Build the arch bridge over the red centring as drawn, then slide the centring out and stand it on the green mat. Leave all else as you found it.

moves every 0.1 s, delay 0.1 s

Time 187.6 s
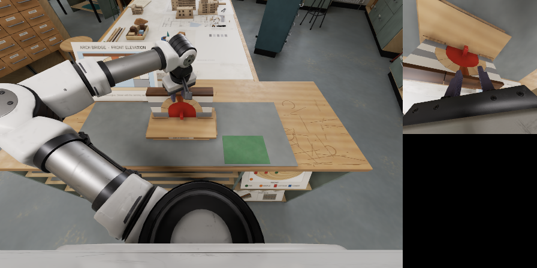C555 R474608370482594529414499448036e422546288 E500555

R500546505510531503500
R502546505509528502500e486538483
R502537504506520501500e489531486
R501527502504511500500e495521493
R501515501502505500500
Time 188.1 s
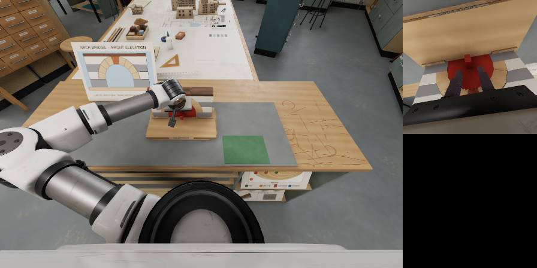C555 R474630372497588548400499496036e414563279 E500555

R500508501
hold
hold
hold
hold
hold
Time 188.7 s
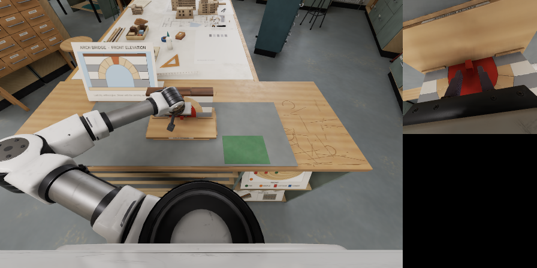C555 R474635372499587550400499500036e414566279 E500555

R500506503
R500512506500499499500
R501517509
R500516509
R500511506
R500506503
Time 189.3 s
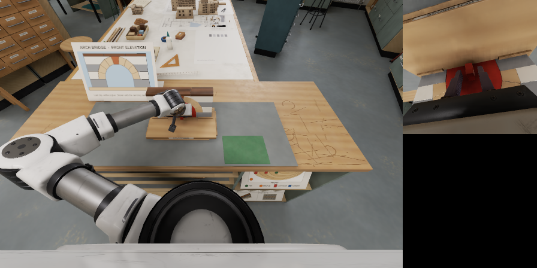C555 R474641376500587550400500500036e415569281 E500555

hold
hold
hold
R500500500500500500472
hold
hold
